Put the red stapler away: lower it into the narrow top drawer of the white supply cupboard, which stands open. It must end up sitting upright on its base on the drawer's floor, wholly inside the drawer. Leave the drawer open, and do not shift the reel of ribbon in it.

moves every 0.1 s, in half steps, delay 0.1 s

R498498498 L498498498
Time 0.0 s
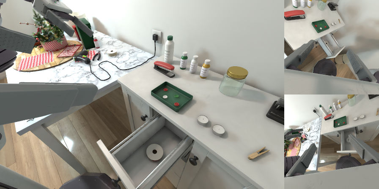C542 R469520284529561573576531443104e469482176 L442538372572559463481465408104e346534380

L506504503504502499500e503492506
L521512509508506501493e505474509
L543526521514510502500e519462526
L563538532521514503492
L580548542527520505500e565448552
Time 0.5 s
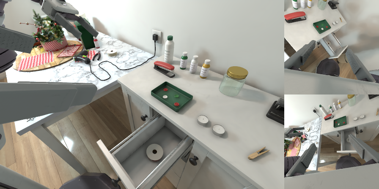C542 R469520284529561573576531443104e469482176 L450542376568563464476472407093e350528384

L589554547531522504493e574444555
L593556549533522504500
L593554549533522504493
L593554551535522504500
L593554551535522504494
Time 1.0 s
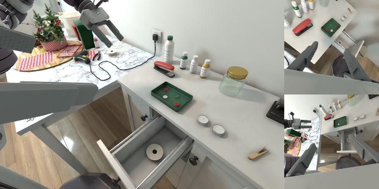C542 R469520284529561573576531443104e469482176 L472556388559575469458495409080e372517398

L593554551535520504500
L593554551533520506497
L593554552533522506500
L595554552533522504500
L596552554535522504500
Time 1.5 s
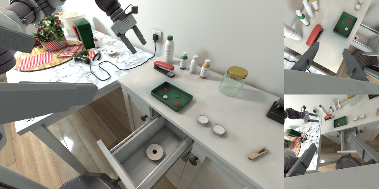C542 R469520284529561573576531443104e469482176 L496570401550584480442516420073e400515405

L596552554535522504500
L591554551531522508500
Re502502502 L584558542526518515500e652548476
Re502502504 L568560526517514522500e649528465
Re502502502 L546550510507510525500e630494459
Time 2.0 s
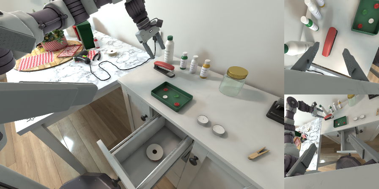C542 R469520284529562573576531443104e469482176 L517585412539592491427525436073e433525402

Re502502500 L527534505503506524500e608474458
L514522502501502520500e591472456
L508514501502500516500e576478460
Re504506503 L504508499502500512500e558484466
L502504500e535490475
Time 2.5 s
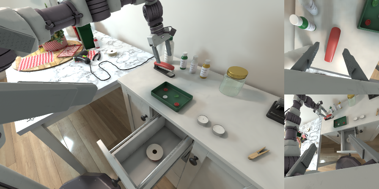C542 R469520284529561573576531443104e469481176 L522592413523597490422512439073e453519393

L500500500
hold
hold
hold
L498498496500500502500
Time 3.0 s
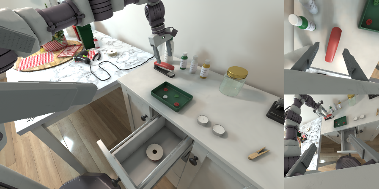C542 R469520284529561573576531443104e469482176 L522592413522597491422512439073e454519392

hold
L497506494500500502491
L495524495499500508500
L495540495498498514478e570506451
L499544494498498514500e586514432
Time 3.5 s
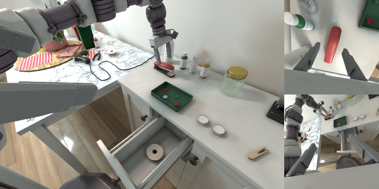C542 R469520284529561573576531443104e469482176 L522597413517598490422507438060e461520387

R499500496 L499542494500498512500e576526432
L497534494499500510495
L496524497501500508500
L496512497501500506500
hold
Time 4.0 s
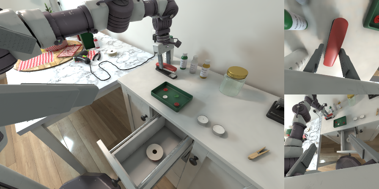C542 R469520284529561573576531443104e469482176 L522605413509599489422500438046e473524376

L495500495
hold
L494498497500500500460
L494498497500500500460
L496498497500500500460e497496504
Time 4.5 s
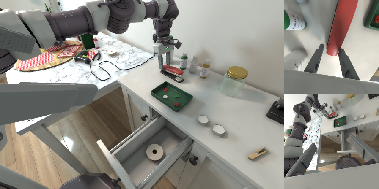C542 R469520284529561573576531443104e469482176 L522605412508599489422499438038e474524376

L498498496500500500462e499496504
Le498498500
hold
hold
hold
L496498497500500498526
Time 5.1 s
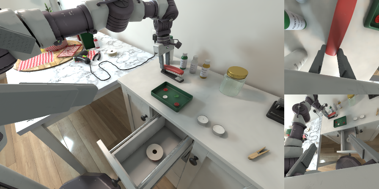C542 R469520284529561573576531443104e469482176 L522605412507599489422499438034e473523376

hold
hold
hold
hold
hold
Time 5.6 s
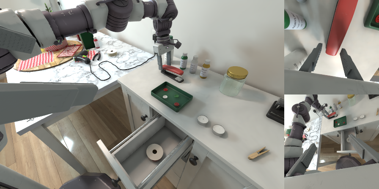C542 R469520284529562573576531443104e469482176 L522605413508599489422499438060e472523377

L501498490
L508498481e501496496
L518498465500500500495e504490498
L527496456502500498500e500488498
L530496452502500498490e505490495
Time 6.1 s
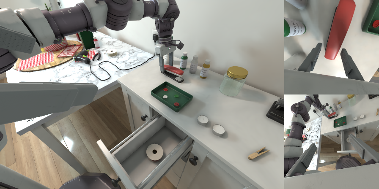C542 R469520284529562573576531443104e469482176 L526605407508599489422500438055e472521377

L527496456e509494489
L518496467500500500496
L511496476
L504496485
L499498492
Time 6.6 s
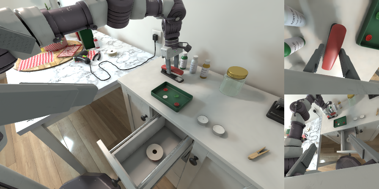C542 R469520284529562573576531443104e469482176 L531605401509599489422500438046e474520375

hold
L496498497500500498460
L496498497500500500460
L496498499500500500460
L498498496500500500464
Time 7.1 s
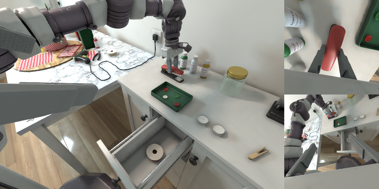C542 R469520284529562573576531443104e469482176 L531605401509599489422500438036e474520375

hold
hold
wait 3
L495480495
L493460491500496498500
L490432483500490498500
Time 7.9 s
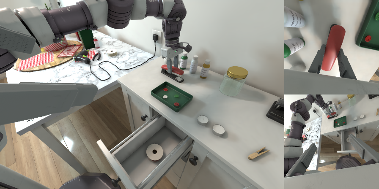C542 R469520284529562573576531443104e469482176 L532603400509599489422500438035e473518376

L484418472500486498500
L476430451498484498500e443452544
L465454434498482498500
L459476419498482498500
L455486405498480496500e439498542
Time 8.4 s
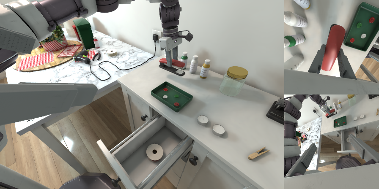C542 R469520284529561573576531443104e469482176 L527589390512599490431501428035e458509388

L452494395498478496500e450502533
L449496390498478496500e463504523
L450496392496478497500e479508513
L450498392496478499500e489504507
L450498392496478499500e502500500
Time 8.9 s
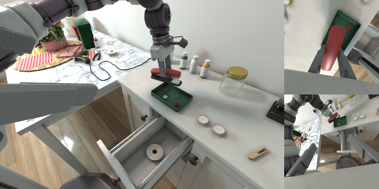C542 R469520284529561573576531443104e469482176 L516588366518598491445503416035e448510394

L448498392498478498500e513492492
L448496392498478498500
L448498392498478498500e539478473
L450502392498478498500e550466463
L450508392498478498500e564466449
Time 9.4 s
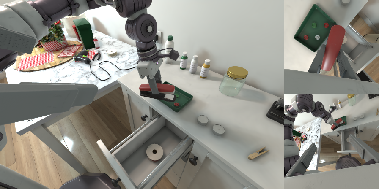C542 R469520284529562573576531443104e469482176 L504588340522597494462502407035e454506390

L451520397498478498500e575476438
L453536399498480498500e587490424
L456552411498484498500e590506414
L462566422498488498500e587526410
L468572438498490498500e574538420
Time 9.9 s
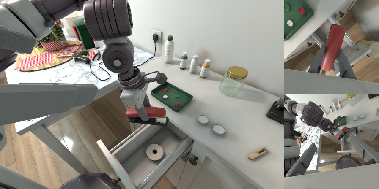C542 R469520284529562573576531443104e469482176 L493597317525597496478502403035e475504371

L474572453498492500500
L482562466
L487550475500498500500
L490538481
L492524487
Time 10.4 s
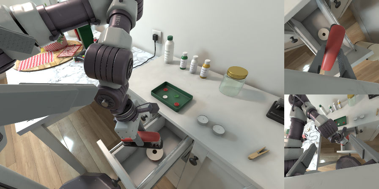C542 R469520284529562573576531443104e469482176 L489613307526597497482501402035e485516358

L495512493
hold
hold
hold
hold
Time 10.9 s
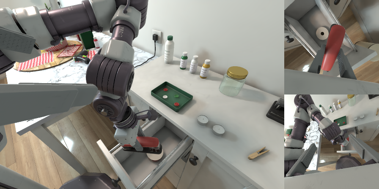C542 R469520284529561573576531443104e469482176 L488616306526597497482501402035e486517357

hold
L496496499
hold
L496496499
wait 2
L494514497501498506500
L489534493502496512500
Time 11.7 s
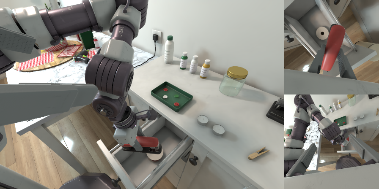C542 R469520284529561573576531443104e469482176 L488616306526597497482501402035e486518357

L485562492500496516500
L485576492500498516500
L487586496500498512500e498568498
L494586499501500506500e498564496
L496584501
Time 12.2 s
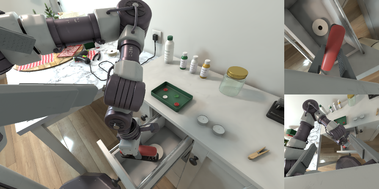C542 R469520284529562573576531443104e469482176 L485633304514599498485500401035e486532356

L498582498
L498578498
L498576500
L498568500
L498558500
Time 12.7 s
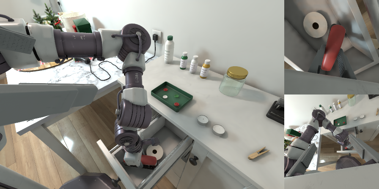C542 R469520284529561573576531443104e469482176 L485654305514599498484500401035e483548355

L498540498
L498524498
L498508498
hold
hold
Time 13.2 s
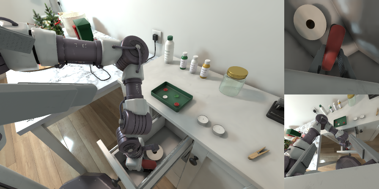C542 R469520284529561573576531443104e469482176 L485661304514599498484501401035e482552354

hold
hold
L498504500498500500514
hold
hold
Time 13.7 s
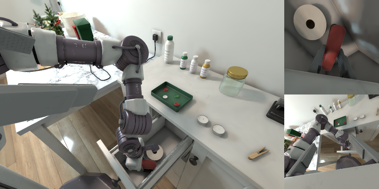C542 R469520284529561573576531443104e469482176 L485662304514599498484500401038e482553355

hold
hold
hold
L498488500e507488493
L500472500e509478495
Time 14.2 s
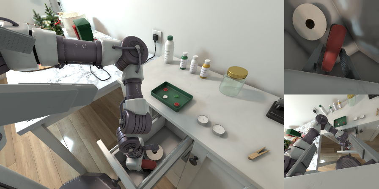C542 R469520284529561573576531443104e469482176 L485662305514599497484500401050e482552355

L500448498
L498430498
L498414498500500500503
L500406500
L504398499502500498511
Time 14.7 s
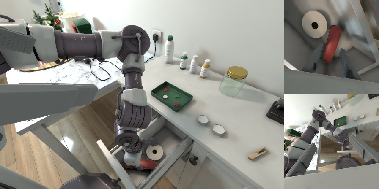C542 R469520284529561573576531443104e469482176 L485647304514599497484499401052e485540357

L510392497501498496500e515416494
L518388496499500490522e510408499
L528388494498500486500
L531400494498500484526
L529416494498500484500
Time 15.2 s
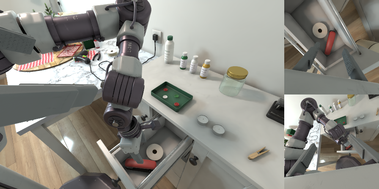C542 R469520284529561573576531443104e469482176 L489621304522598496484500401078e486519357

L524438495498500488513
L514458498499500492500
L508476497
L502490498500500498500
hold
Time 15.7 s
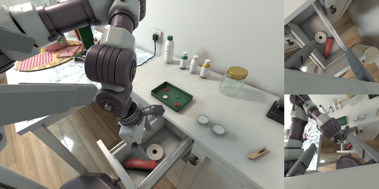C542 R469520284529561573576531443104e469482176 L494609303529596495484499401095e485512357

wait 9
L498498500
hold
hold
hold
hold
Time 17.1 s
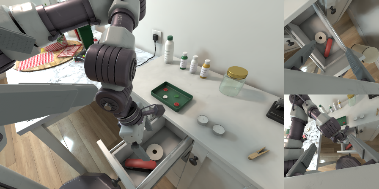C542 R469520284529561573576531443104e469482176 L494609303529596495484499401095e485512357

hold
hold
hold
hold
hold
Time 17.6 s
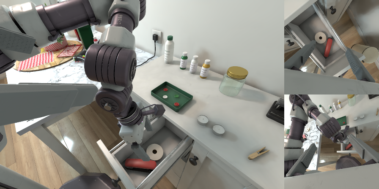C542 R469520284529561573576531443104e469482176 L494609303529596495484499401095e485512357

done
